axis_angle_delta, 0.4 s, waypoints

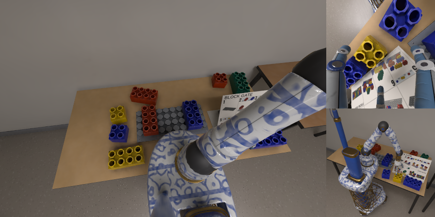R 177 -334 167, 0 1 -100, 97 26 0, 142, tips 0 -82 147, 71 41 147, -71 41 146. Base. Head -8 60. Camera 6 141 859, 50 -7 -87, -14 -99 0

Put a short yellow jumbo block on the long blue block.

position: -1.8 -3.6 -4.3; rotation: -0.06 0.02 -1.00 9.4; index: 0.0 0.0 0.0; middle: 0.1 0.0 0.1
